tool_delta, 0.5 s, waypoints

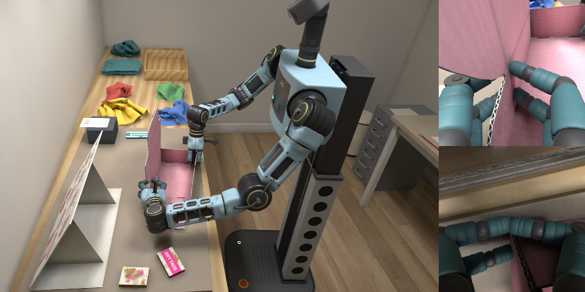R -35 858 1099, -1 98 -19, -3 -19 -98, 0, tips 19 -6 104, 19 3 102, -19 14 110, -19 -5 106. L -179 810 901, -23 24 94, 97 15 20, 0, tips 19 3 124, 19 -9 129, -19 -5 128, -19 7 127. Base. Camera 1669, 5 57 82, 100 -8 0

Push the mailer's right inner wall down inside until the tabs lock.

R500498502500509503509t500493504i500509506m500495497r500497502 L492501502500499500500t499487492i500532476m500529477r500470479 B500500500
